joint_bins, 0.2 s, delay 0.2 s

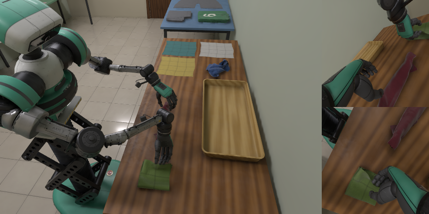R joints 65 6 -73 56 47 -99 -35, 502 -103 836, -10 -82 -56, 8 55 -83, 21, tips 15 29 125, 21 65 125, 4 65 125, -13 65 122, -28 68 109. L joints 13 43 -15 111 46 -60 -2, 502 217 891, 12 -6 -99, -88 46 -14, 50, tips 15 -14 124, 21 -79 125, 4 -79 125, -13 -79 122, -28 -82 109. Torso joints 300. Base. Camera 631 -672 1680, -13 74 -66, 99 15 -3

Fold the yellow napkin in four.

128 126 131 126 130 129 128 73 128 128 128 128 130 128 128 128 128 128 129 128 128 130 128 128 128 128 128 128 128 128 134 128 128 128 128 128 128 128 128 128 128 128 128 128 128 128 128 128 128 128
